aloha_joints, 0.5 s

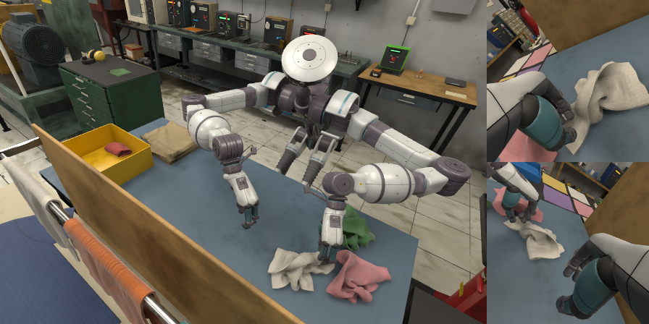R joints 129 21 -83 86 89 -60 4, 816 141 135, 1 1 -100, 48 88 1, 40, tips 22 28 153, 30 88 155, 6 88 154. L joints 116 74 -80 122 48 -85 80, 711 410 45, 4 4 -100, -85 -52 -5, 15, tips 21 -41 153, 30 -76 154, 6 -76 154. Torso joints 265. Base. Camera 1312 462 825, -65 -45 -61, -60 80 5
[2.033, 1.288, -1.391, 2.124, 0.841, -1.481, 1.402, 0.12, 0.021, -0.041, 0.153, 0.030, -0.076, 0.154, 0.006, -0.076, 0.154, 2.246, 0.375, -1.441, 1.505, 1.550, -1.056, 0.067, 0.34, 0.022, 0.028, 0.153, 0.030, 0.088, 0.155, 0.006, 0.088, 0.154, 0.265, 0.000, 0.000, 0.000]

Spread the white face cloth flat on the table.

[2.007, 1.389, -1.372, 2.167, 0.841, -1.214, 1.152, 0.21, 0.021, -0.035, 0.153, 0.030, -0.081, 0.154, 0.006, -0.081, 0.154, 2.246, 0.375, -1.441, 1.504, 1.550, -1.056, 0.067, 0.34, 0.022, 0.028, 0.154, 0.030, 0.089, 0.154, 0.006, 0.088, 0.154, 0.265, 0.000, 0.000, 0.000]
